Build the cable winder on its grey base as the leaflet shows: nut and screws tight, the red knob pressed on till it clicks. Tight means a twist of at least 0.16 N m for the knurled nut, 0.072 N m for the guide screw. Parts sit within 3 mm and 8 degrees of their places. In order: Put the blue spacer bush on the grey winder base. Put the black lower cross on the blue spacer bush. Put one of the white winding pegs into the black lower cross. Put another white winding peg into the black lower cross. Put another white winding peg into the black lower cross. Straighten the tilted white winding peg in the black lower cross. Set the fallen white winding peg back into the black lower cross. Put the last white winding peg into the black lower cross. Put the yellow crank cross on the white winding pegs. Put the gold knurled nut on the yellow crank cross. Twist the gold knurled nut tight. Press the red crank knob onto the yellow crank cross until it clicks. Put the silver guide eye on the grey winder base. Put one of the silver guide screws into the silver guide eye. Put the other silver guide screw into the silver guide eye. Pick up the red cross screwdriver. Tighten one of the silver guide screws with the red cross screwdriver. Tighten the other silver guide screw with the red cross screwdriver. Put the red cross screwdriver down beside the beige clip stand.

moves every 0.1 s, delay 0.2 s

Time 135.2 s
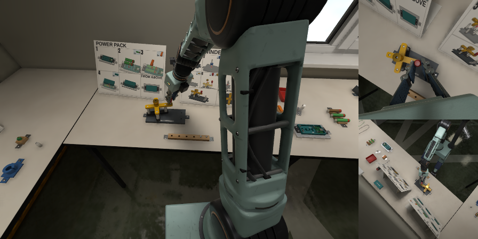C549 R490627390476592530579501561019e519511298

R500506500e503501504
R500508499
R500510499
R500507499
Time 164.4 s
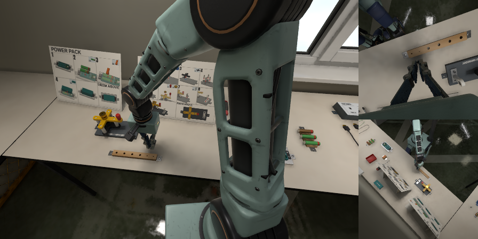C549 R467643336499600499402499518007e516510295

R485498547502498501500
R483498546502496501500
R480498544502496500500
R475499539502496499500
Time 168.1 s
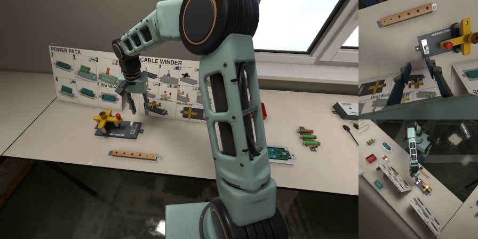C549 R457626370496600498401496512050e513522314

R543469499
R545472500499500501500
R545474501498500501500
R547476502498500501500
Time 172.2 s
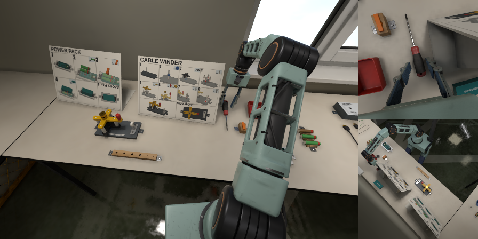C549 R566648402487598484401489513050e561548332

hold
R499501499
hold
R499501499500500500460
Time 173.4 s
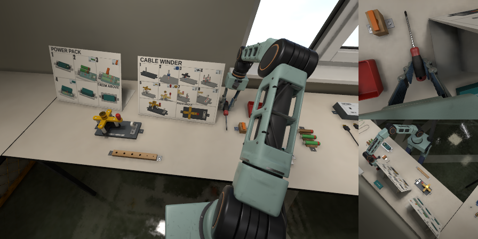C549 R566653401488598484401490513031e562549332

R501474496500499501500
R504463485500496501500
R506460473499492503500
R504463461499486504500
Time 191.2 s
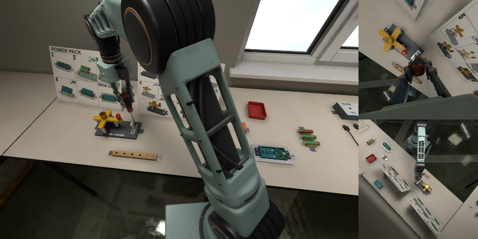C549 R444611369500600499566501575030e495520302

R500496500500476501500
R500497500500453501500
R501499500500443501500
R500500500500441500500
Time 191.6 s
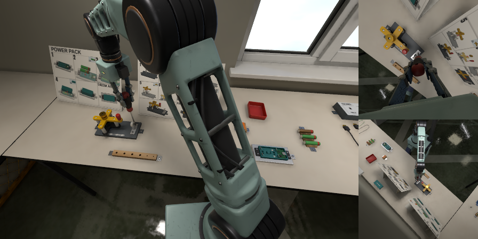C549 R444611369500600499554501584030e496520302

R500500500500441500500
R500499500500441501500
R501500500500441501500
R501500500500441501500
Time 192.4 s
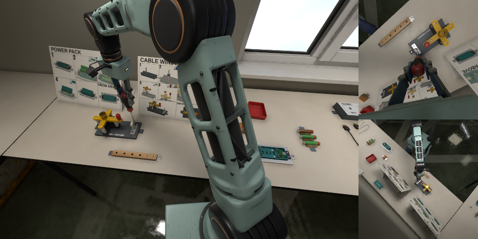C549 R444610369500600499406500535030e503520308

R500500501500441501500
R499500500500440500500
R499500500500441500500
R500500500500442500500
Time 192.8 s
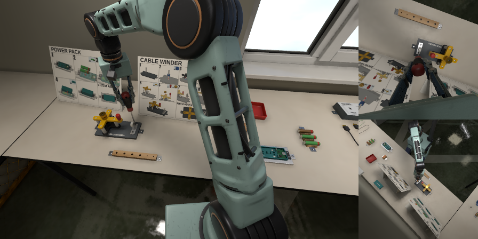C549 R444611369499600499414499449030e508522312

R500500500500442501500e511506510
R499500500500442501500
R500500500500441501500
R500500499500442500500
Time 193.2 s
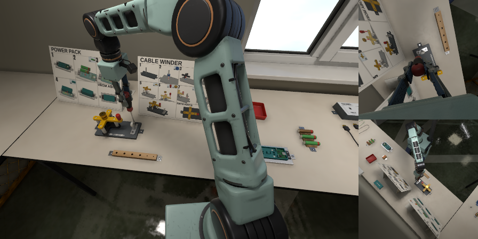C549 R444610369500600499486499401030e511524316

R500500499501442500500e510508511
R499500499500441501500
R500500500500441501500
R500500500500442501500
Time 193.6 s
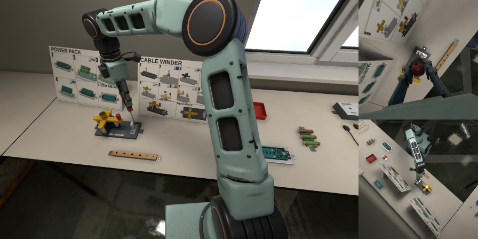C549 R443610369500600499569500427030e515527321

R500500499500441500500
R500500500500441500500
R500500500500442501500e508513512
R501500500500445501500
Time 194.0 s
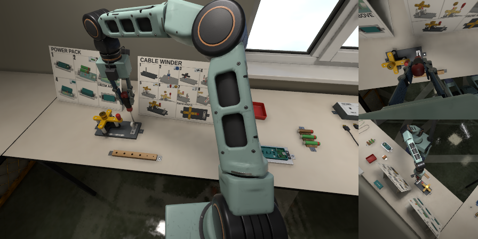C549 R443610369500600499600501509030e519532325

R501503500500466500500
R500506499500492500500
R499505500500523500500
R499503500500547500500
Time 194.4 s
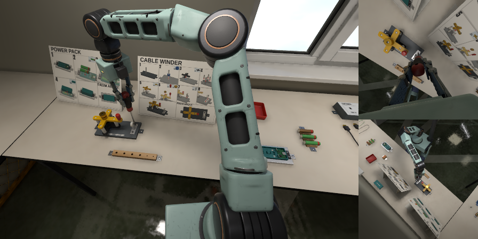C549 R443611369500600499568501573030e522536329

R499503500500557500500
R499503500500560500500e493491491
R499503501500561500500
R499503501499560500500
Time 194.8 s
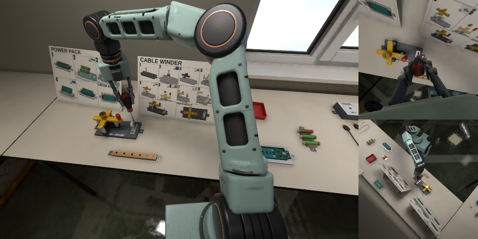C549 R443611369500600499597501526030e519532326

R499503501500560500500
R499503500500561500500
R499503500500561500500
R500503500500559500500
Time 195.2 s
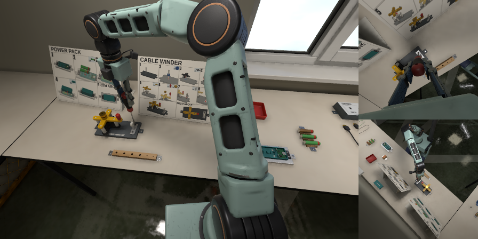C549 R443611369500600499581500441030e516528322

R500503501500561499500
R500503501500560499500e492495492
R500503501500560499500
R500503500500561500500
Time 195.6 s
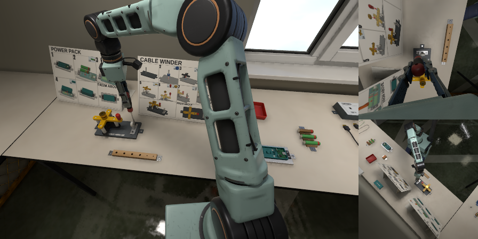C549 R444611369499600499504499400030e512525317

R500503500500561499500
R500503500500561499500
R500503500500560499500
R501503500500561500500
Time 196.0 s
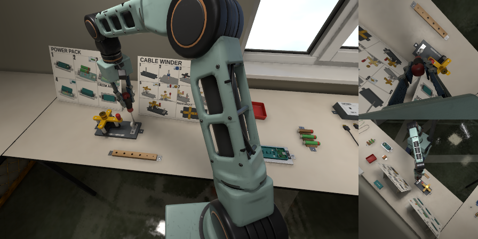C549 R444611369499600499424499435030e508523313

R500503500500561499500
R500503500500561499500
R500503500500560499500
R500503499500560500500
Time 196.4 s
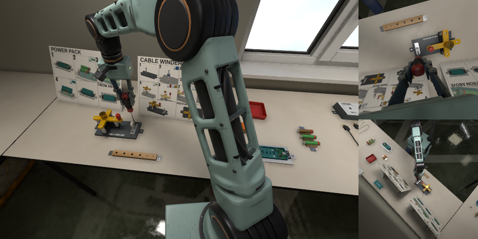C549 R444611369499600499402499519030e504521309

R500503500499560499500e493499495
R499503500499559499500
R499503500499559499500
R499503499500560499500
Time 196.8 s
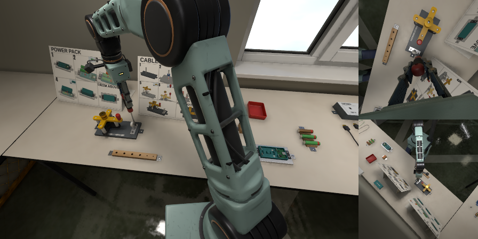C549 R444612369499600499454500589030e500520305

R499503499500561499500
R500503500499557500500
R500503500499535500500
R499503500500513500500
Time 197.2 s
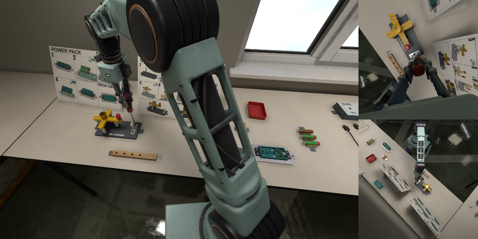C549 R444612369500600500541500591030e496520302

hold
hold
R500499500
R499496500500497500500
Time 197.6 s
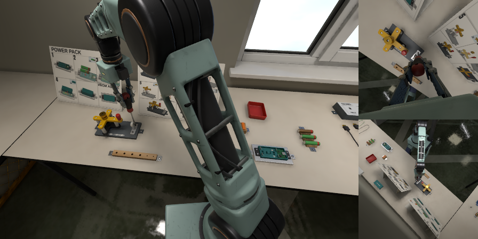C549 R444612369500600500566500575030e495520301

R500496500500476500500
R500498500500453501500
R501499501500443501500
R500499500500441501500
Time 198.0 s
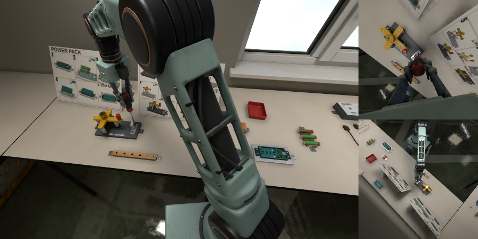C549 R444611369500600499554500584030e495520301

R500499500500441501500
R500500500500440500500e511502509
R500500500500441500500
R500500501500442501500
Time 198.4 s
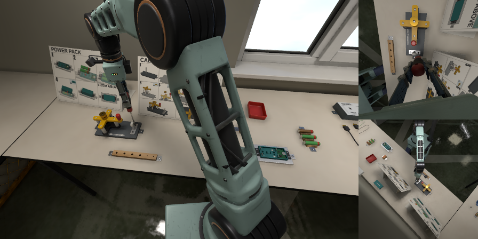C549 R444611369499600499470501595030e499520304

R500500500500441501500
R501500500500441501500
R500500500500441500500
R500500501500441500500
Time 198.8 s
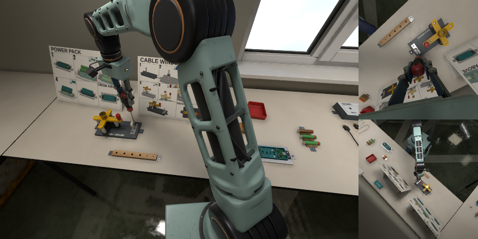C549 R444610369499600499407500536030e504520308

R499500501501440501500
R500500500500441501500e511504510
R500500500500442500500
R499500501500442500500
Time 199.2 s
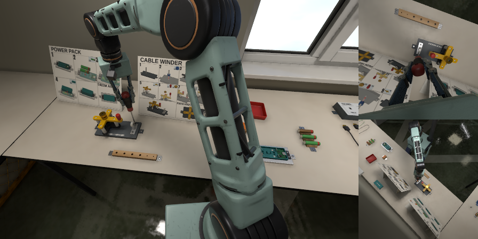C549 R444610370499600499414499448030e507522311

R499500499500441500500
R500500499500442501500
R500499500500441501500e512507511
R500500500500442501500
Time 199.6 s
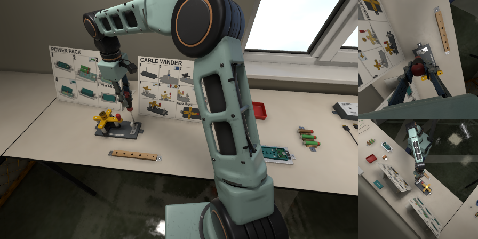C549 R444611369500600499487499401030e511524316

R500500500500441500500
R499500499501441500500
R499500499501441501500
R500500499500441501500e510511513
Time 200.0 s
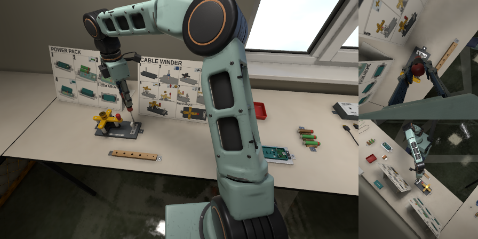C549 R443610369500600499569499427030e515527320

R500500500500442500500
R501500500500441500500
R500500499500441500500
R500500500500446500500
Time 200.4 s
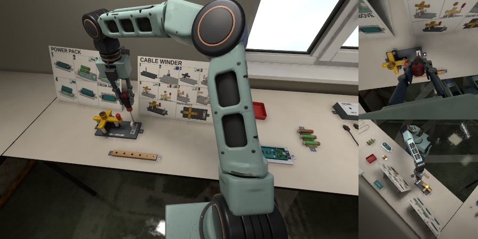C549 R443610369500600499600500509030e519531325

R500504500500466500500
R501506500500493500500
R500505500500523500500
R500503500499547500500e496494494
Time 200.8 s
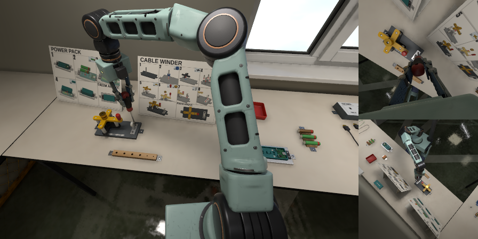C549 R443611369500600499568501573030e521535329

R499503500499558500500
R499503500500560500500
R499503500500560500500
R499503500500560500500
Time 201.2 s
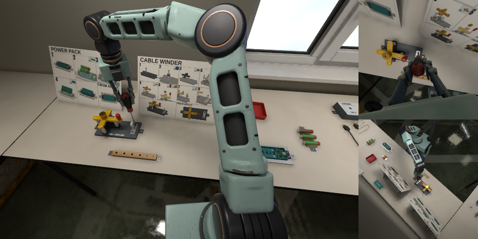C549 R443611369499600499597501526030e519533326

R499503501500560500500e492492491
R499503501500560500500
R499503501500560500500
R499503501500561500500
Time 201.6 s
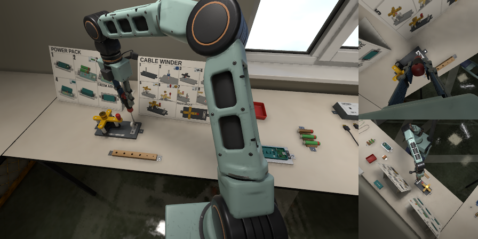C549 R443611369500600499580500440030e516528322

R499503501500560500500
R500503500500561500500
R500503500500561500500
R500503500500560499500
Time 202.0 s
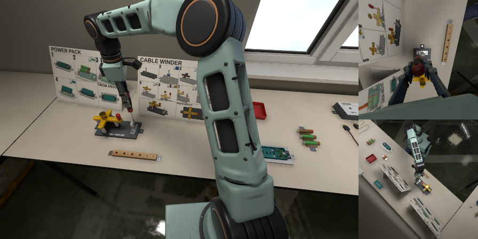C549 R444612370500600499504499400030e512525317

R500503500500560499500
R500503500500561499500e493496492
R500503500500561499500
R500503500500560499500
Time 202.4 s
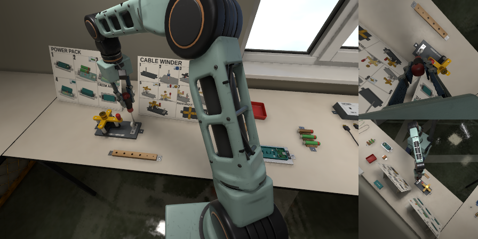C549 R444612369499600499425499434030e508522312

R500503500500560499500
R501503500500561499500
R500503500500561500500
R500503499500560499500
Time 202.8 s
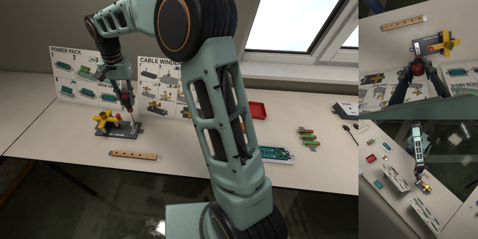C549 R444612369499600499402500518030e504521309

R499503500499559499500
R500503500499560499500
R500503499500561499500
R499503499500561499500
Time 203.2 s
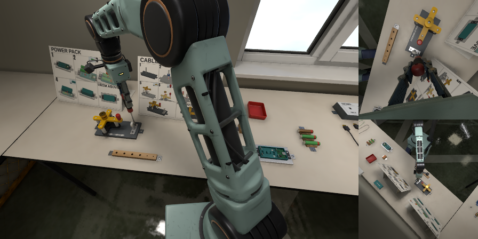C549 R444612369499600499453500588030e500520305

R499503500499560499500
R499503500499555500500e493501496
R499503499500536500500
hold
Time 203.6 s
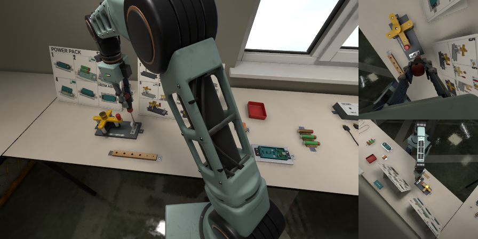C549 R444612369500600499540501592030e495520302

R500503500499503500500
hold
hold
R499499500
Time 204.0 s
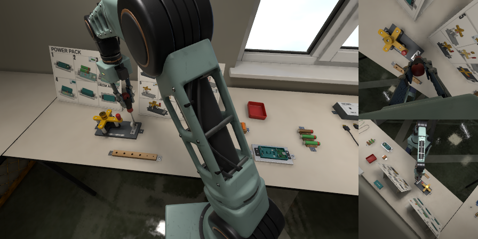C549 R444612369500600500566500575030e495520301

R499496500500496500500
R500496500500475500500
R500497500500453501500
R500499500500444501500
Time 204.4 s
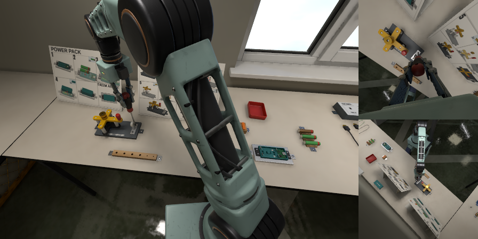C549 R444611369500600499564501576030e495520301

R501499500500441501500
R501500500500441501500
R500500500500441501500
R500500500501441500500
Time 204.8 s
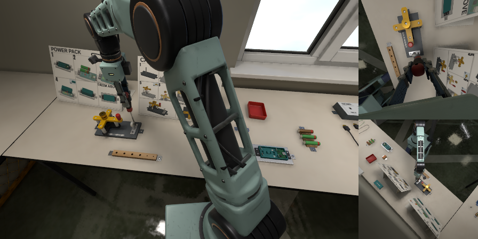C549 R444611369500600499491501600030e498520303

R500500500501441500500
R500500500500441501500e511503511
R500500501500441501500
R501500501500441500500
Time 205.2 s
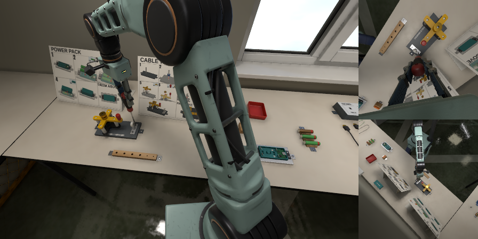C549 R444611369500600500417500556030e502520306

R500500500500441500500
R499499500500441500500
R500499500500441500500
R500500500500441500500
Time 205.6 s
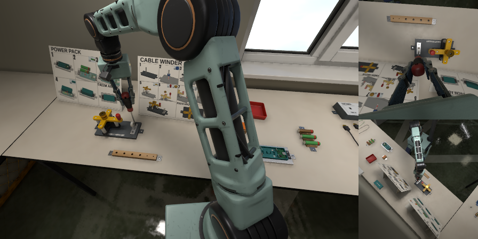C549 R444611369500600499405499469030e506521310

R500501500500442501500e511506512
R499500500500441501500
R500500500500441501500
R499500500500441500500
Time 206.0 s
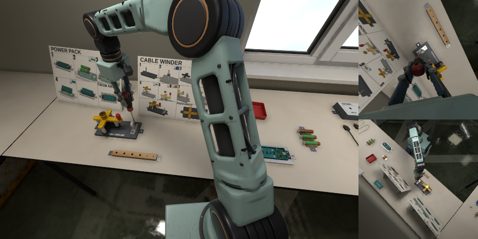C549 R444610369500600499464499407030e510523314

R500500500501441500500
R500500500501440501500
R500500499500441501500
R500500499500441500500e509511514
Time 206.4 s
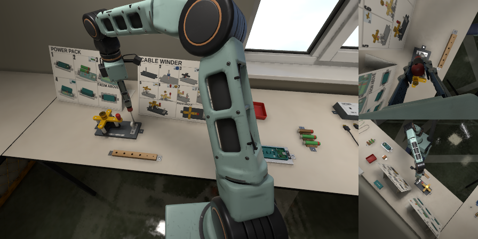C549 R444610369500600499551499414030e514526319

R500500500500442500500
R500500500500441500500
R500500500500440501500
R500500500500442501500
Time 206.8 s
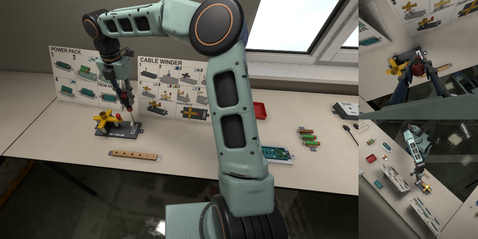C549 R443610369500600499599500486030e518530324

R500500499500446500500
R500503499500465500500
R500506500500493500500
R500505500500523500500e499499499
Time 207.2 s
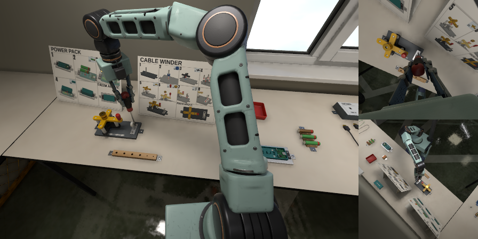C549 R443611369500600499574501567030e521534328

R499503500500547500500
R499503500500557500500
R499503500500560500500
R499503500500561500500
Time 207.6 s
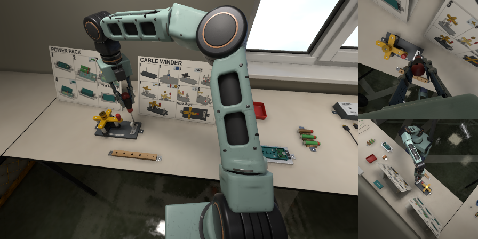C549 R443612369499600499589501546030e520534328

R499503501499560500500
R499503501499559500500
R499503500500560500500e492493491
R499503500500560499500
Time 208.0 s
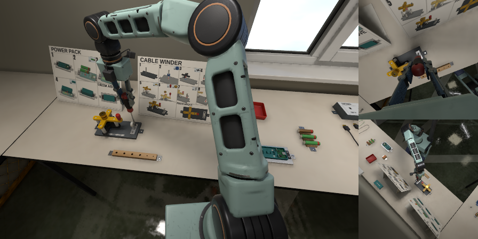C549 R443612369499600499591500459030e516529322

R500503501500560500500
R500503501500560500500
R500503500500560500500
R500503500500560499500
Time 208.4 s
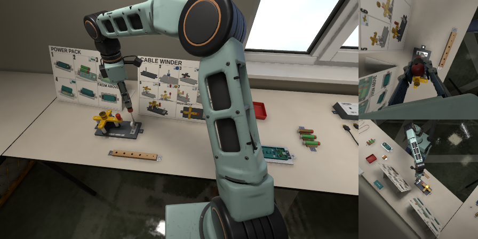C549 R444612369500600499525499403030e513526318

R500503500500561499500
R500503500500560499500
R500503500500560499500
R500503500500559499500
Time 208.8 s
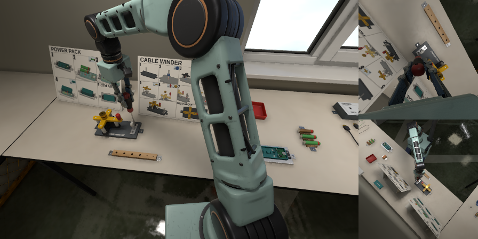C549 R444612369499600499441499420030e508523313

R500503500500561499500e493497493
R500503500500561500500
R501503500500560500500
R500503500499560499500
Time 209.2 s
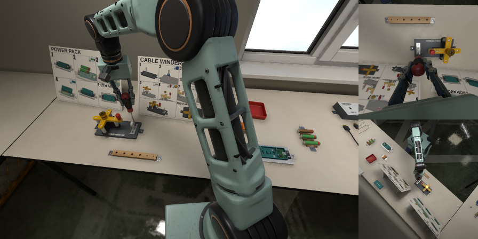C549 R444612369500600499400500497030e505521310

R499503500499560499500
R499503499500560499500
R500503499500561499500
R500503500499560500500
